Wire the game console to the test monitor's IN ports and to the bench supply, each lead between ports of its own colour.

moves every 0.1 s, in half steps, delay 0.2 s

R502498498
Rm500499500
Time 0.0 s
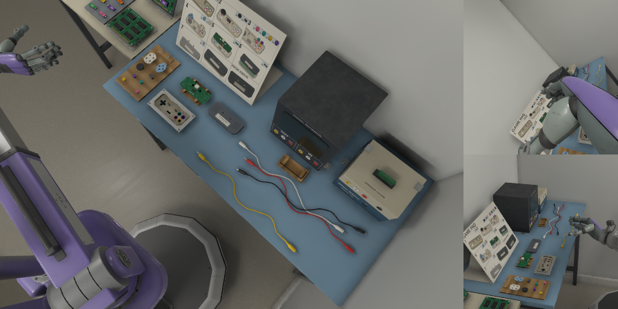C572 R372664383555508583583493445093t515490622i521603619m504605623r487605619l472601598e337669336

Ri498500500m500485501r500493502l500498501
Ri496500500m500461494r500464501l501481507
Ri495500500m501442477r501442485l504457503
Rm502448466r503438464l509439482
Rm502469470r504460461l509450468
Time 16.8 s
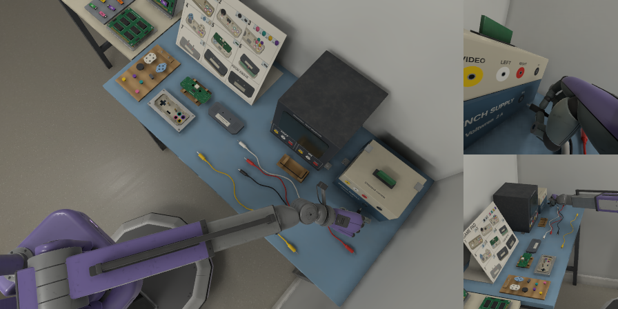C572 R603756277553583517579459454000t518536604i520557603m507533577r492530570l482530563e530721271

R508498510
R506498508
Ri500498499
R502498502
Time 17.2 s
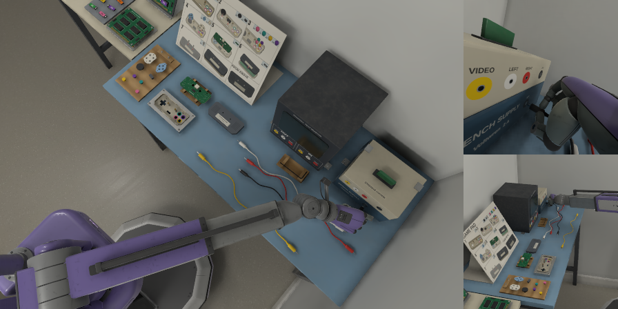C572 R605756279554582516577459452000t518536604i520557603m507533577r492530570l482530563e531722273

hold
hold
hold
Rt501504497i501496498m500500501l501501501
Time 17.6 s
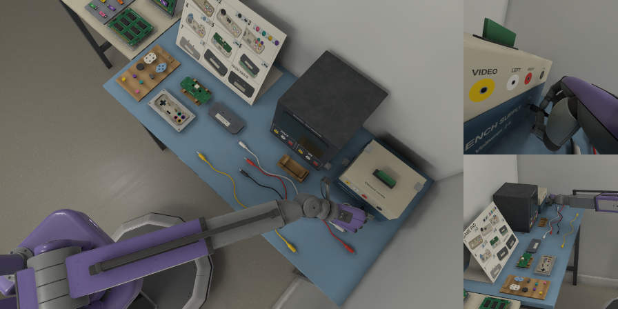C572 R605756279554582516577459452000t518536604i519557603m507533577r492530570l482530563e532722273

Rt501509495i501492496m500500499r500500497l501501500
Rt502511493i502490494m500499497r500499496l501500498
Rt501511493m500499496l501500497
R500498502t501512492i502489494m500499496r500499496l501500497
Rm500500496r500500496l501500497
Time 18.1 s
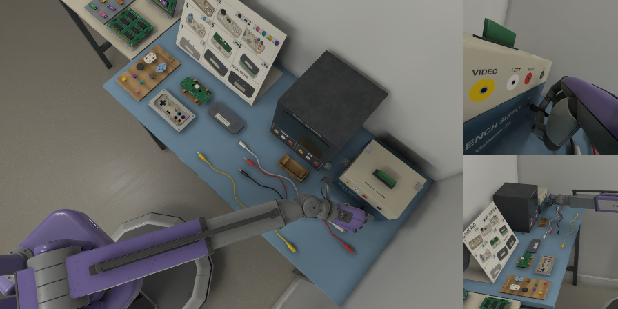C572 R605756279554582516577459452000t518537604i519556603m507533576r492529569l483531561e532722273

R502498504r500500496
R504498506t502515490i502487491m500500497
R504500508t503517488i502485489
R502500506t504519486i503483487
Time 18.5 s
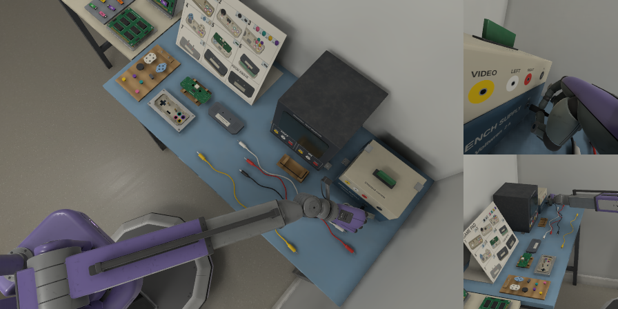C572 R605756279554582516577459452000t517537604i521556604m507533571r492529565l483531557e532721274

Rt504522483i505481486
Rt504524481i505480484
Rt504525479i505479482
hold
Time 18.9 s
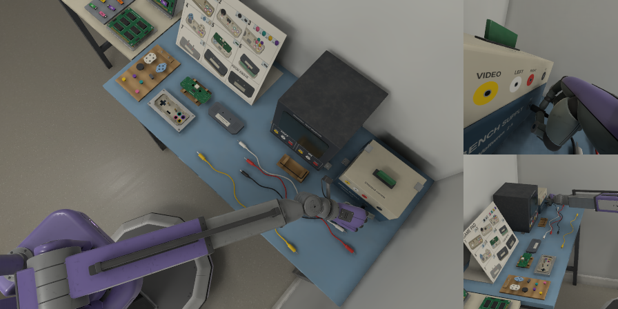C572 R606756280554582516577459452000t518537605i519556603m507532570r492529565l483531557e532722274

Ri505479483
R504500506
R506500508
R508500512
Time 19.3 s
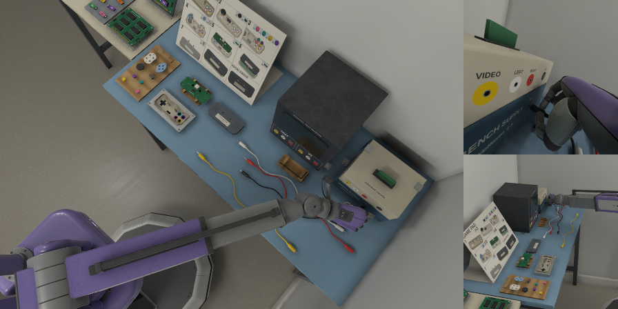C572 R606756280554582516577459452000t518537605i519556604m507532570r492529565l483531557e533722274

R511502514
R513502514
R515504513
R515504515t503524479i505479481
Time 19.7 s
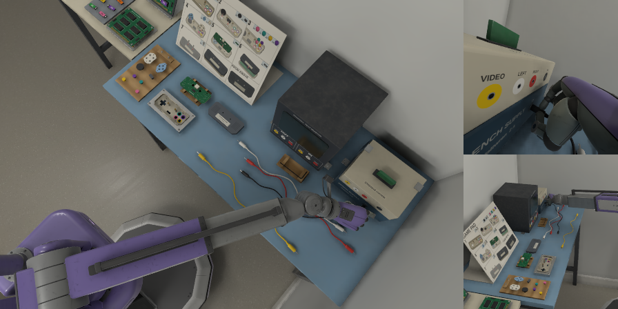C572 R607756281554582516577458452000t518537605i519556603m507532570r492529565l483531557e534722275

hold
R510506512
hold
R508504508
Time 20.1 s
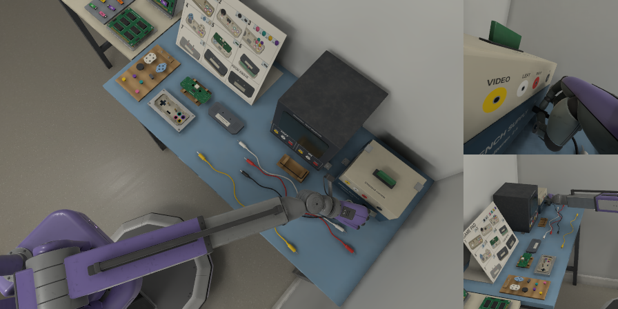C572 R607756282555582516577458452000t516537605i519556603m507532570r492529565l483531557e534722276

R502502504
R500502500
hold
hold
R498500500
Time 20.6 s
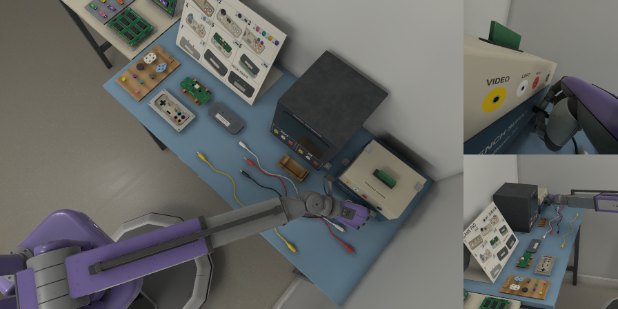C572 R607756282554582516577458452000t516537605i519556603m507532570r492529565l483531557e534722276

R498500498
hold
Rt504519485i504483486
Rt501507496i501494496r500500499
R498500500t500499500i500501500r500500499l500500499
Rr499500500l499500500
Rt500498500i500501500r499500500l500500501
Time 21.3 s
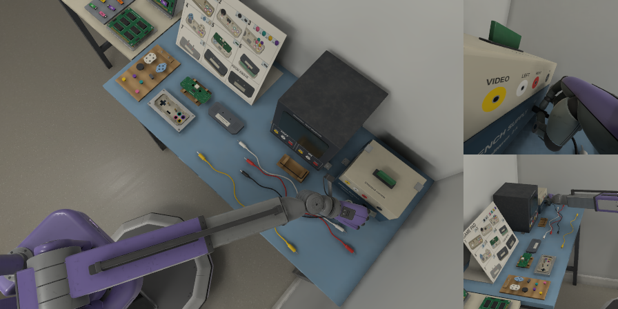C572 R607756282554582516577459452000t516537605i519557604m507532570r492529564l483531557e534722276

Rr500500501l501500501
Rt500496500i500503501r501500500l501500500
Rt500493501i499508501m500501505r500500503l500500502
Rt501493500i498510502m500502509r499501507l500501508
Rt501497499i498507501r499501505l500500507
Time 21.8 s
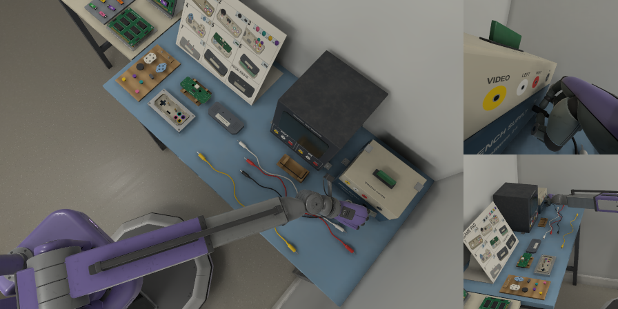C572 R607756282554582516577459452000t516533605i519560604m507532571r493529565l483530557e534722276

Ri499502500m499503509l500501509
Ri500499500m499501504r500501503l500501506
R498496498m500501503r500501503l500501506
R496492498m500501503r500501503l500501505
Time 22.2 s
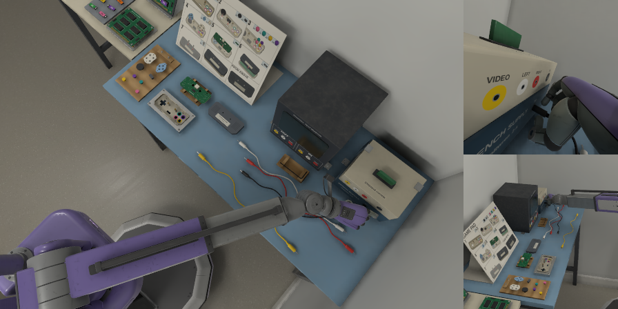C572 R607756282554582516577459452006t517529604i518567605m506535581r492530572l482531566e534722276

R488484494r500501503l500501502
R480474491m500501503l500501502
R469462485m500501502r500500502
R459454478m500500502
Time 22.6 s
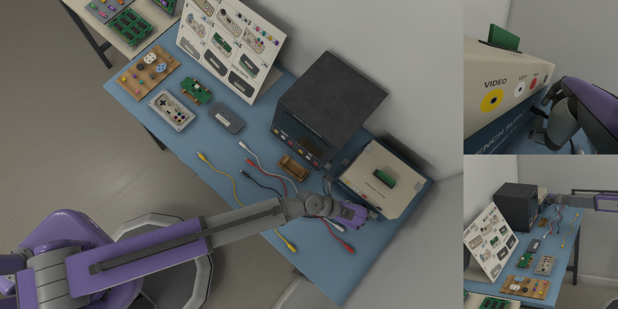C572 R605754281554582516577459452006t517530604i518566605m507536584r492531577l481532570e532719275

R447452474500496498500t500498500i500501500
R441456478500490494500m500500502
R438464490500482488500
R438476506499474484500
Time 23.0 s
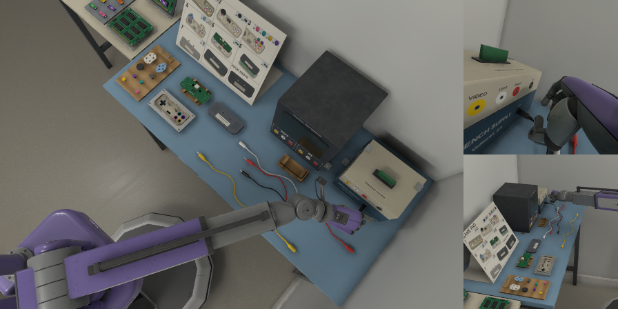C572 R594744276556581519578456456008t517528604i518567605m507536586r492531578l481532570e522712269

R437488516501468484500
R437494522503464484500
R433500525504460488500
R433502529502460494500
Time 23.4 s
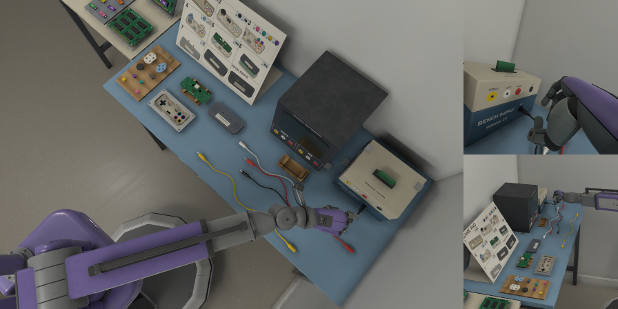C572 R583741279559575530580449470008t517528604i518567605m507536587r492531578l481532570e508714262

R435504529502460498500
R435506527502458500500
R435508527502458502500
R437510526500458508500
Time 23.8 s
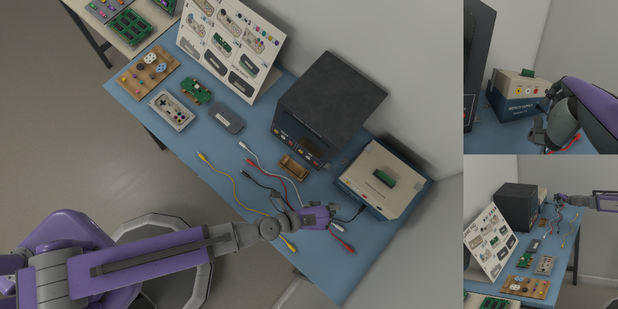C572 R570742286551573546584446493008t517528604i518567605m507536587r492531578l481532570e498715255

R441510526498458512500
R441510526497460516500
R443508526495460516500
R443508524495462518500
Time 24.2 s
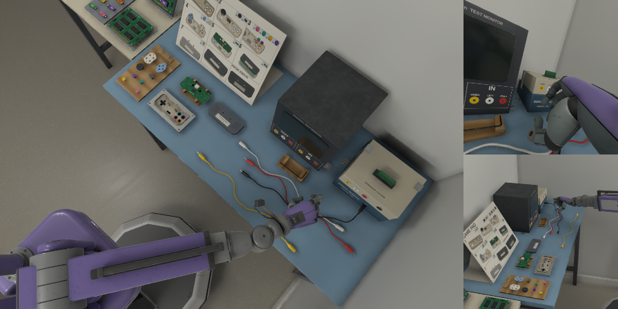C572 R557744292531576557586452517008t517528604i518567605m507536587r492531578l481532570e495714250

R445508522493464520500
R445506524491464522500
R445506524487466523500
R447508522487466523500
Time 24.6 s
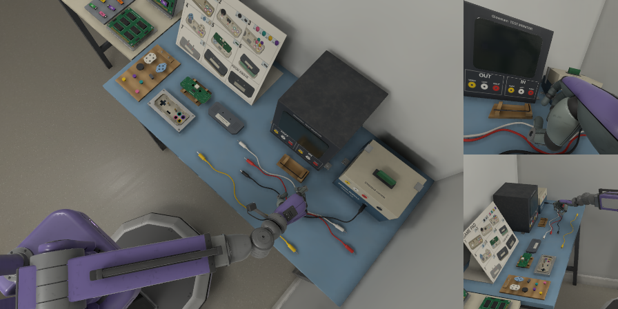C572 R544746296506582557584465541008t517528604i518567605m507536587r492531578l481532570e496711249

R449510522485468525500
R451514522483470525500
R453514522481472525500
R455512522481472525500
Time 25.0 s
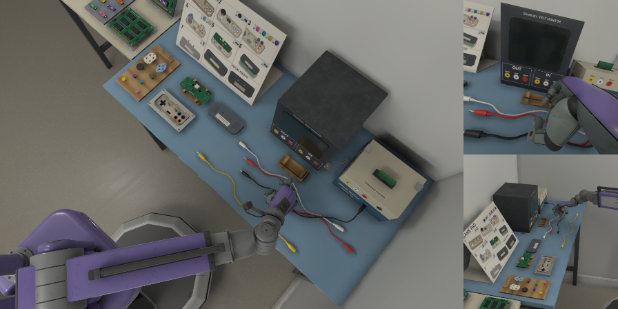C572 R533749300481586547577483561008t517528604i518567605m507536587r492531578l481532570e498707252

R459512520481476525500
R463510517481478521500
R471508515483484517500
R480504509488488510500
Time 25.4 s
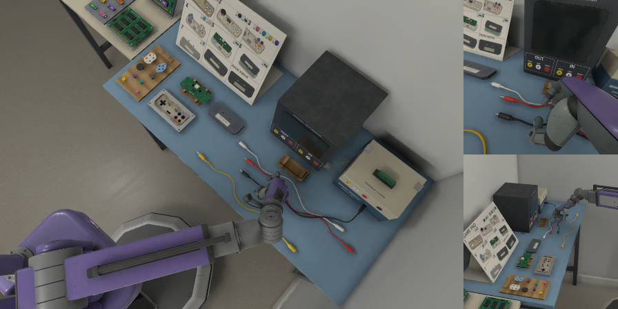C572 R523752304461587531567504574008t517528604i518567605m507536587r492531578l481532570e502705259

R488502504492494506500
R496500502
R500500500500500502500
hold
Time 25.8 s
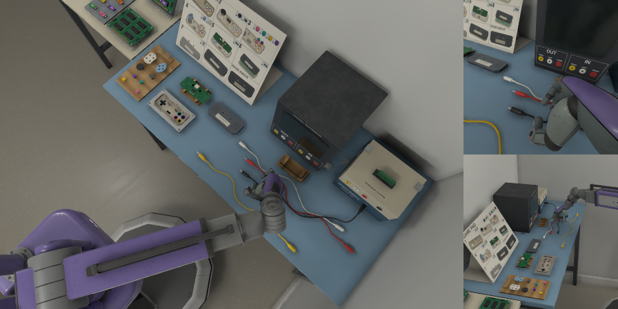C572 R520752305455586523563512577008t517528604i518567605m507536587r492531578l481532570e504704262

hold
R492504504
R484512513
R473524523
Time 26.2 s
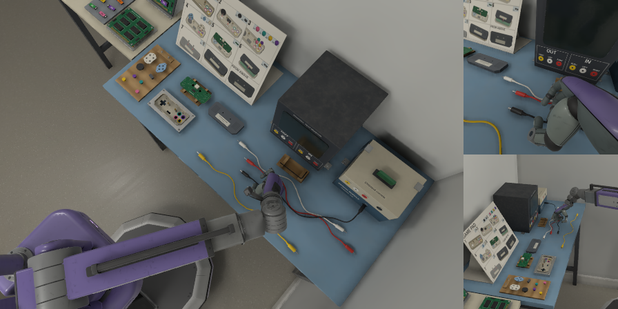C572 R520753305454586523563512577008t517528604i518567605m507536587r492531578l481532570e504704262

R465532529
R463534529500498500500
R471534523
R483530515
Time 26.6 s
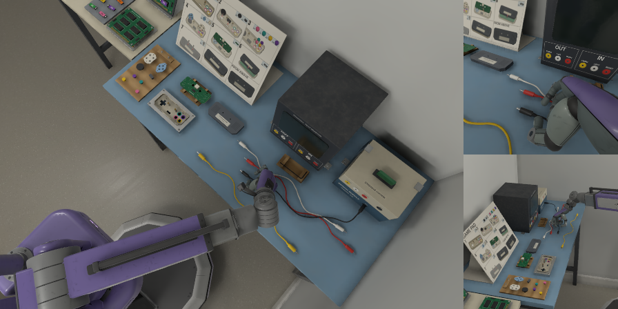C572 R514759310454586523562512577008t517528604i518567605m507536587r492531578l481532570e499709267

R490526506
R496518502
R498512500
hold
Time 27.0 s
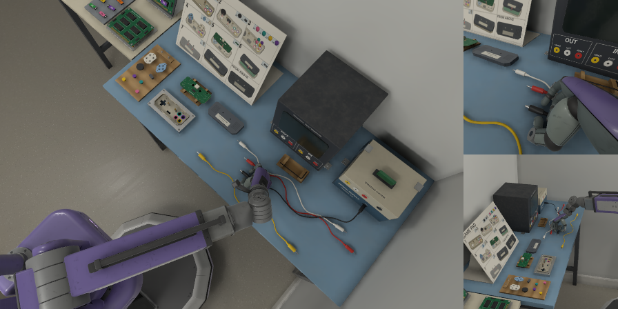C572 R511764313454586523562512578008t517528604i518566604m507536587r492531578l481532570e497713268

Rt500503500i499498501
Rt500505500i500497501
hold
Rt500504500i500497501
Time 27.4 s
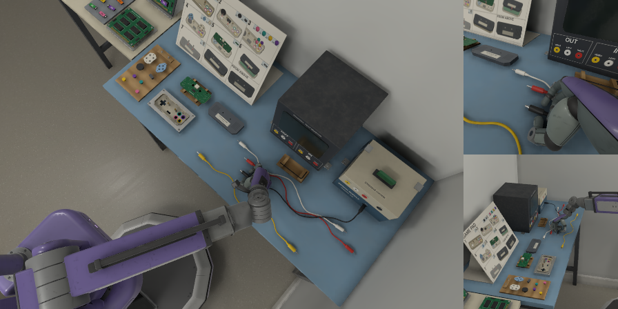C572 R511764313455586523562512578005t517530604i518563603m507536587r492531578l481532570e497713268

Ri500497501
Rt500502500i500496500
Rt500502500i500496500
Rt500503500i500496500
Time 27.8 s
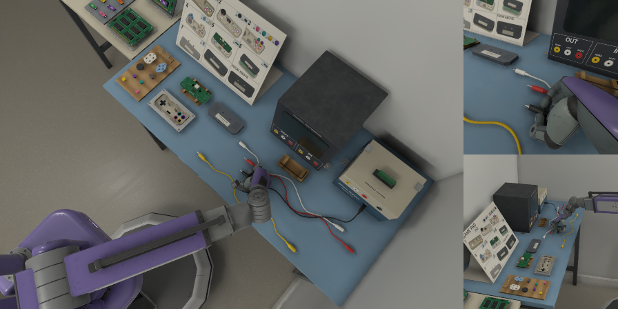C572 R511764313455586523562511578000t517534604i519559604m507536587r492531578l481532570e496713268

Rt500500499i500499500
Rt501502498i501498499m500499497r500500497l501500498
Rt501503497i501498498m500498496r500499496l502499496
Rt501505498i501496498m500498496r500499496
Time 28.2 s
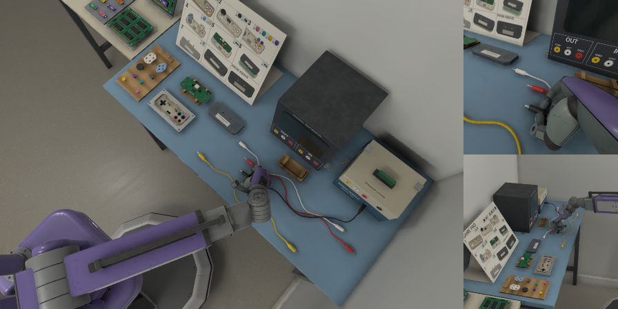C572 R511764313455586523562511578000t518535604i519557604m507536586r491531577l482532570e496713268

Rt500504499m500498496r500499496l502499496
Ri500495498m500498496r500499496l501499496
Rm500498496r500499496
Rt500504498i501495497m500499496r500499496l501500496
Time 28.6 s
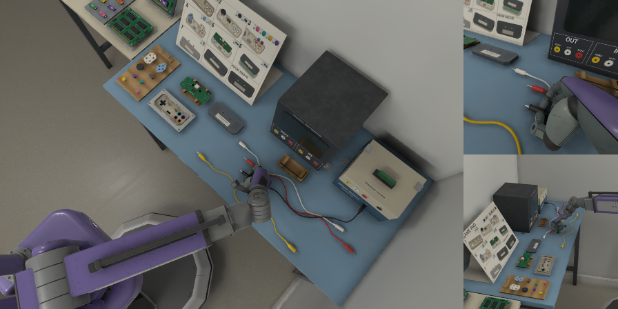C572 R511764313455586523562512578000t518536604i519557604m507534581r491530574l483531565e496713268

R498502498m500499496r500499496l501500497
R500498498t500505497m500499496r500499496l501500497
R502488496i501495497m500499496r500499496l500500497
R506478494m500499496r500499496
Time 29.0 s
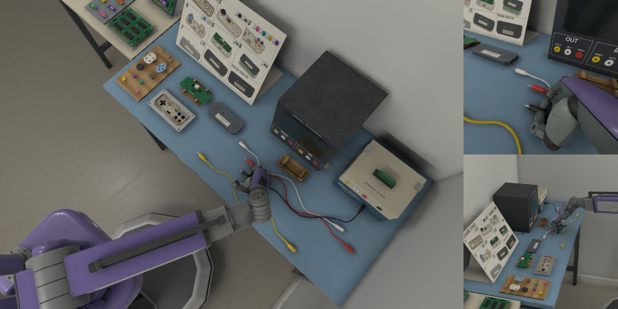C572 R511764312454586523562512578000t518536604i520557603m507532577r491529570l484530560e497713268

R512464490502502498500t500503498i500496498m500500497r500500496
R519454485504504496500t500501499i500497499m500501499l500501501
R529452479508508494500m500502502r500501499l500501503
R537458477512514490500m500501503r500501500l500500504
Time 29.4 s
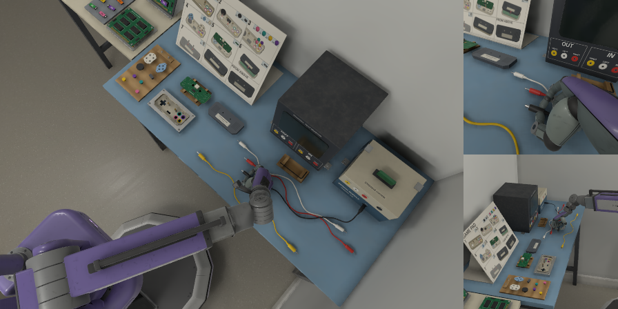C572 R514757310456586525563510577000t518536604i519558604m507532573r492529567l483531558e497709266

R545468474515520483500m500501503r500501501
R549476472519524479500l501500503
R555482472521528477500m500501502
R561484472519530477500t500502498i501496497m500500501
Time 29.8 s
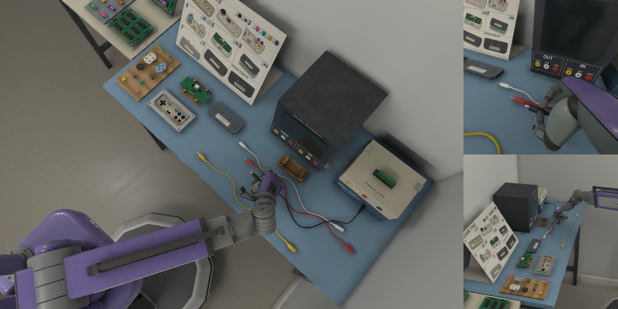C572 R523751306468587537572497569000t518536604i519558604m507533576r492530569l483531561e497706259

R565486471517532477500t500503498i501495497m500500499r500500497l501500500
R567486473515532477500m500499497r500500496l501500499
R567486471515534477500t500504497m500499496l501500498
R565488471513534477500i501494497m500499496r500500496l500500498
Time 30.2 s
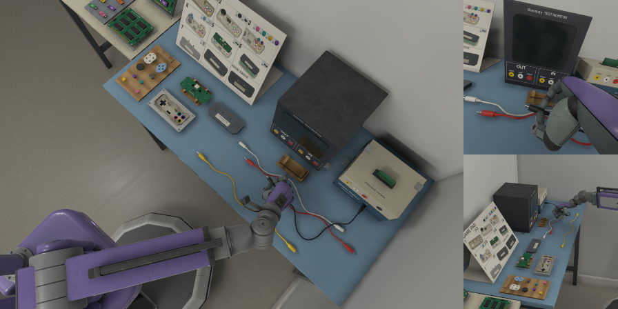C572 R536748301491585553583477551000t518536604i519557603m507533575r492530568l483531560e496709253

R563488470511534480500m500500497r500500496l500500498
R561486468509536480500m500500497
R559484466509538482500r500499497
R557484464507540482500
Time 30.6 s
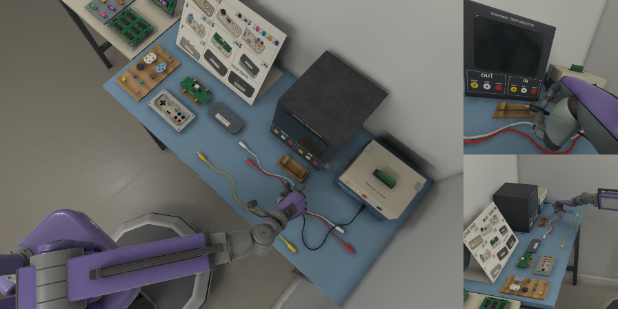C572 R550745296515580558588462529000t517537604i520557603m507533571r492530565l483531557e496712250

R559484464505540482500
R559484464505540484500
R561484464504540488500
R563484466502542492500
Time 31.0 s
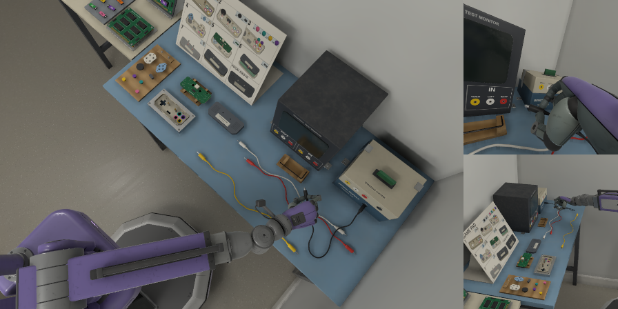C572 R563742288540574555587451503000t518537604i520557604m507532570r492529564l483531557e496714251

R565482465500542494500
R567482465500542494500
R569482463500542496500
R569484465500544500500
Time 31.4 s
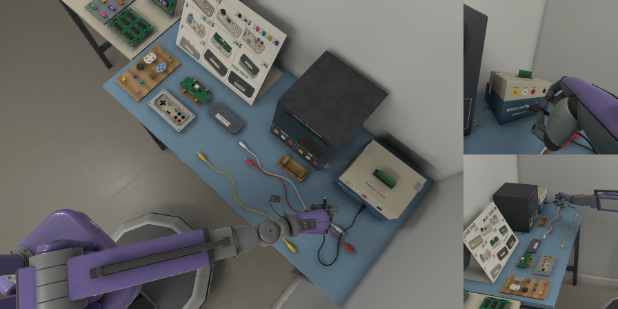C572 R578739279558571540581447476000t518537604i520557604m507532570r492529564l483531557e502714256

R571486465500544506500
R571488467500542510500
R569492469502538512500
R565494473503536514500
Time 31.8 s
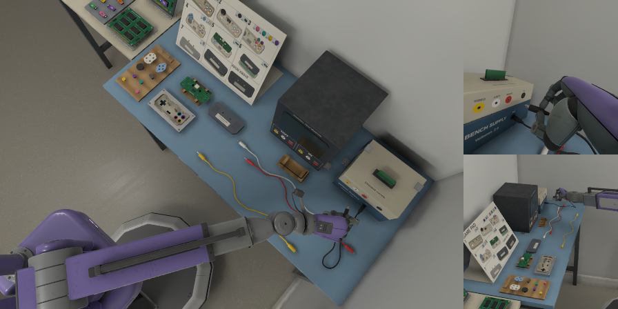C572 R590737272564573525574450456000t518537604i520557604m507532570r492529564l483531557e513711262

R559502486500530512500
R552508498500522510500
R540516510500512506500
R531518517t500503498i500496498
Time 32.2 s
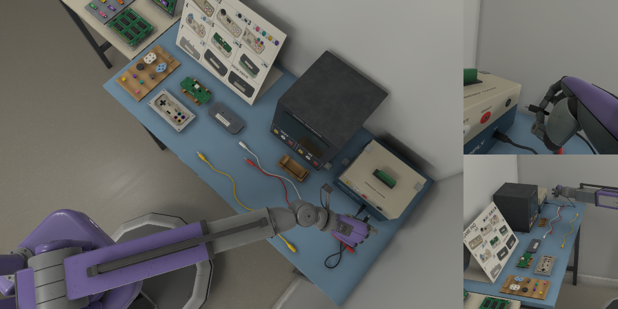C572 R602738268561578513568457440000t518537604i520557604m507532570r492529564l483531557e527708268

R519516517500502500500t501501499i500497499m500500503r499501500l501500502
R510510512m500501505r499501502l501500504
R504504506m500501506r499501503l501500505
Rt500501499r500500503
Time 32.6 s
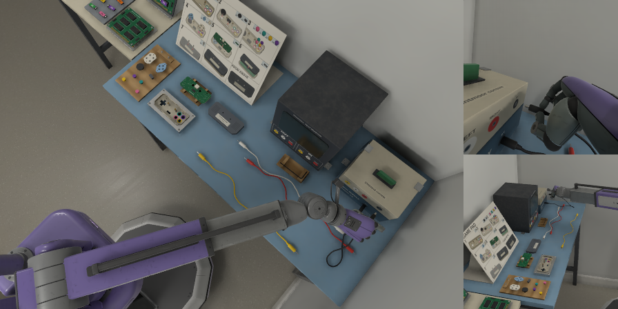C572 R607741271561579511567458438000t518536604i519558604m507532572r492529565l483531558e533711272

hold
hold
R502498502498496502500t499501498m500500502l501501502
R506496506496492504500
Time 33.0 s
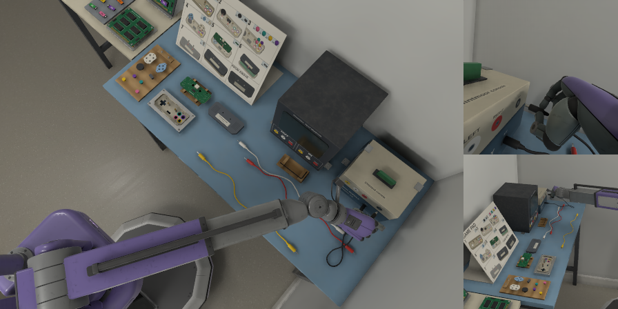C572 R607742271561579511567458439000t518536605i519558604m507533576r492529569l483530561e533711272

R508496510
R508498510
R508500510
R506498506
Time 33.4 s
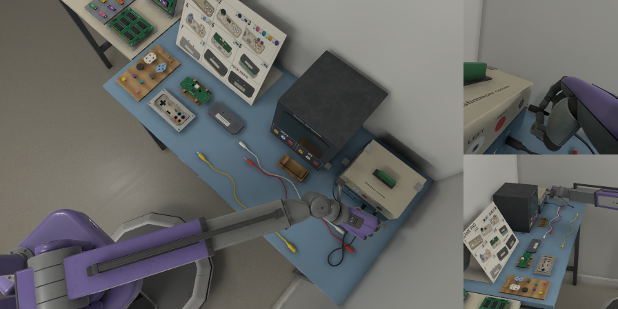C572 R609742273559580512569458442000t518536604i519558604m507533578r492529569l483531562e535710273

R504498504
hold
R500498502
hold
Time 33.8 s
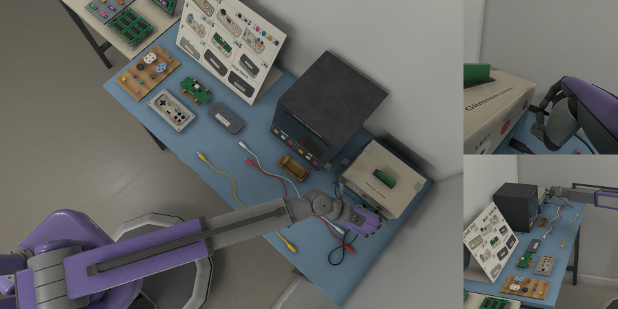C572 R610742274559580512569458442000t518536604i519558604m507533578r492529569l483531562e536711274

hold
hold
Rt500504498i501494496r499500500
Rt501508496i502490493m500500499r499500498l501500500
Rt501511495i503488492m500500497r500500496l501500498
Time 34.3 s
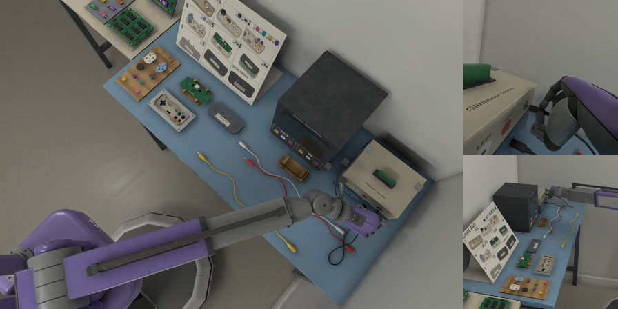C572 R610742274559580512569458442000t518536604i519558604m507533578r492529569l483531562e536711274

Rt501511494m500499496l501500497
R500498502t501512493m500499496r500500496l501500497
Rm500499496r500500496
R502498504l500500498
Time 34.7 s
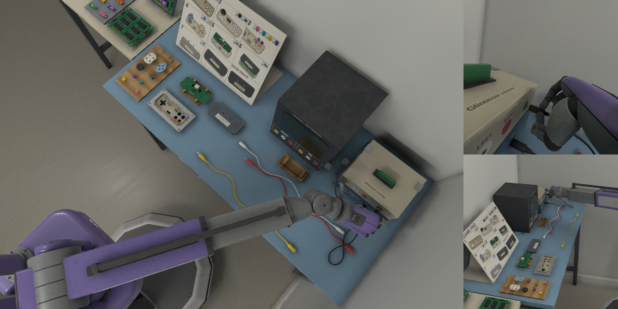C572 R610742274559580512569458442000t517536605i519555603m507533575r492529567l483531559e536711274

R504498506t502515491i503488492m500500497
Rt503517489i504486490
R502500504t504519487i504484488r499500498l501500500
R502500504t504521484i504482485
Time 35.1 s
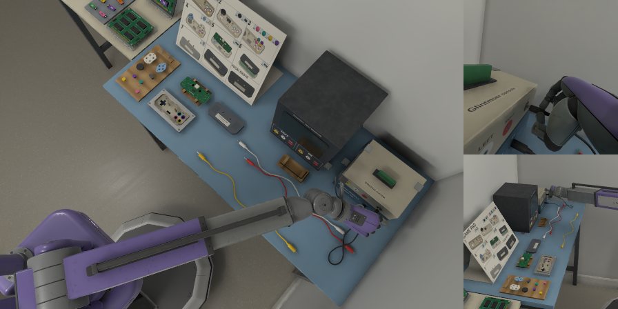C572 R610741275559580512569458442000t516537605i519556603m507532571r492529564l482531557e537710274

Rt504523482i505480483
Rt504524481i505480482r500500499
hold
hold
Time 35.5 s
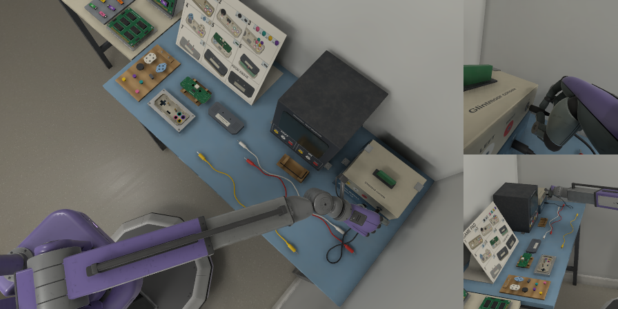C572 R611742275559580512569458442000t517537605i519556603m507532570r492529564l483531557e537711274

hold
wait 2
R502500504
R506500508
R508500510
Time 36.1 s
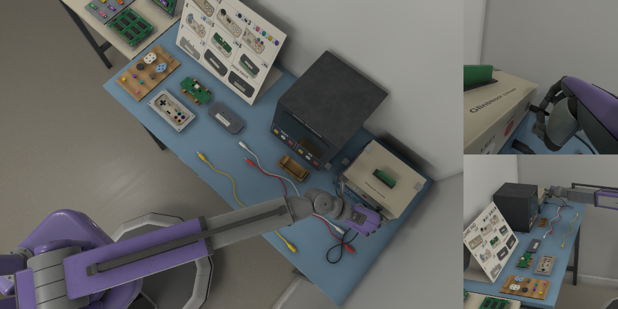C572 R611742275559580512569458442000t517537605i519556603m507532570r492529564l483531557e537711274

R511502514
R513502516
R515504515
R515502513
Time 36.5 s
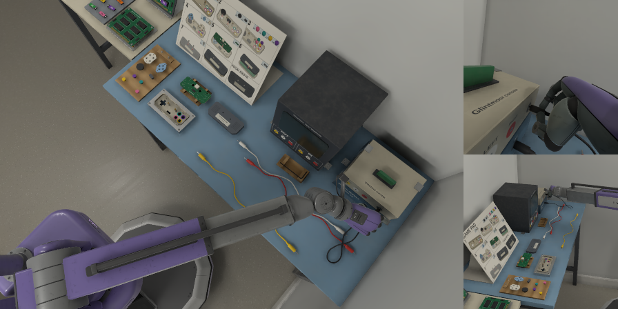C572 R612742276559580512569458441000t516537605i519556603m507532570r492529564l483531557e538711276

R515504513
R513504514
hold
hold
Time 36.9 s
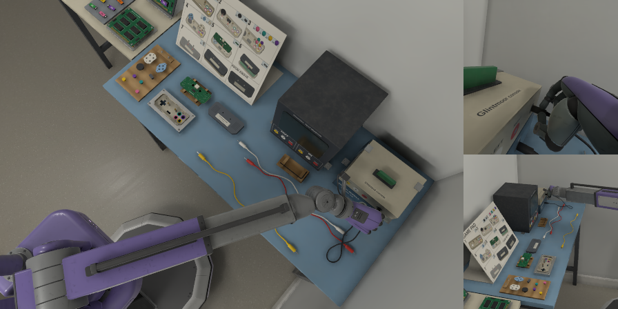C572 R612742277559580512569458441000t514538604i519556603m507532570r492529564l483531557e539711276

R506502506
R502500502
R500500500
hold
